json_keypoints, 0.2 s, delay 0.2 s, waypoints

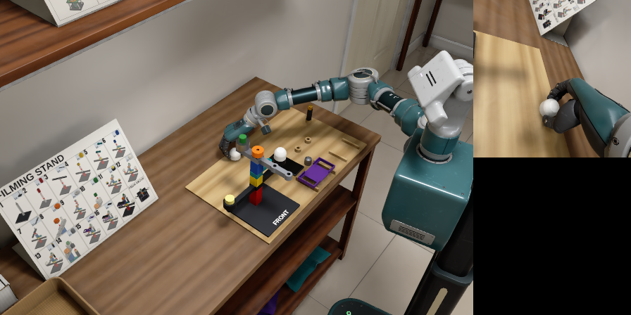R 667 -139 35, 1 -1 -100, 78 63 0, 33, tips 15 23 124, 24 71 125, 6 71 125, -10 40 59, -21 40 54. Base. Camera 53 933 1179, 36 -63 -69, -87 -50 1
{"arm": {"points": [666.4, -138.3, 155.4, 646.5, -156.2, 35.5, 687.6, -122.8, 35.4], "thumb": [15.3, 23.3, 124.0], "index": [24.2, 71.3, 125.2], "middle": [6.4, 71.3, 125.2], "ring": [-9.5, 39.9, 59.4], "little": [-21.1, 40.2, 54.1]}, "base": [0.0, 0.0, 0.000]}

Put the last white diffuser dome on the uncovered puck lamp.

{"arm": {"points": [666.9, -139.5, 259.0, 653.0, -152.2, 138.9, 682.5, -128.2, 139.0], "thumb": [16.2, 38.8, 120.2], "index": [22.8, 62.4, 123.5], "middle": [6.3, 63.4, 123.1], "ring": [-9.5, 40.8, 57.2], "little": [-21.0, 40.4, 51.4]}, "base": [-0.1, -0.1, -0.001]}
